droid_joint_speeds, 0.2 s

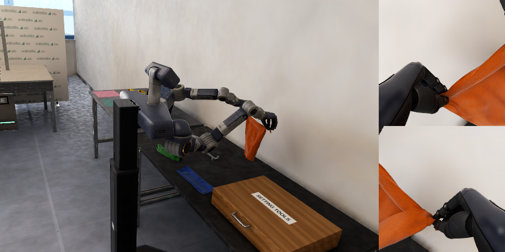R joints -29 76 34 70 -26 -74 -23, 715 -103 1202, 43 0 -90, 89 17 42, 0, tips 16 41 125, 25 52 126, 3 49 126, -12 47 122, -27 49 109. L joints 27 107 -87 70 62 -51 45, 716 103 1203, 42 0 -91, -89 18 -42, 0, tips 14 -40 125, 21 -50 126, 3 -48 126, -13 -47 122, -28 -49 110. Torso joints 597. Base. Camera -475 -1376 1799, 43 83 -35, 90 -43 8

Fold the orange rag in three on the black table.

[0.00, 0.01, 0.00, -0.01, 0.00, 0.00, 0.00, 1.00, 0.000, 0.000, 0.000, 0.000, 0.000, 0.000, 0.000, 0.000, 0.000, 0.000, 0.000, 0.000, 0.000, 0.000, 0.000, -0.01, -0.16, 0.23, -0.01, -0.16, -0.14, -0.11, 1.00, 0.000, 0.000, 0.000, 0.000, 0.000, 0.000, 0.000, 0.000, 0.000, 0.000, 0.000, 0.000, 0.000, 0.000, 0.000, -0.003, 0.000, 0.000, 0.00]
